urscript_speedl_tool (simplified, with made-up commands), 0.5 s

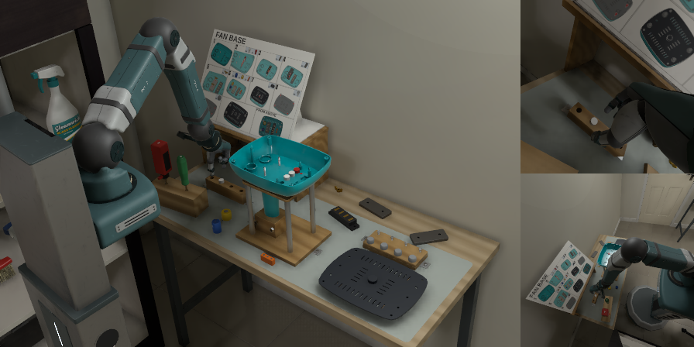R -219 1091 1734, -16 99 2, 58 7 81, 28, tips 15 17 124, 15 76 126, 7 43 74. Base. Camera 1194, -4 54 84, 100 7 0

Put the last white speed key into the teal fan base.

speedl(in_tool([0.006, 0.024, 0.029, 0.01, 0.00, -0.01]), a=5)
rq_move(181)
set_thumb([0.000, 0.000, 0.000])
set_index([0.000, 0.000, 0.000])
set_middle([0.000, 0.000, 0.000])
set_base([0.000, 0.000, 0.000])
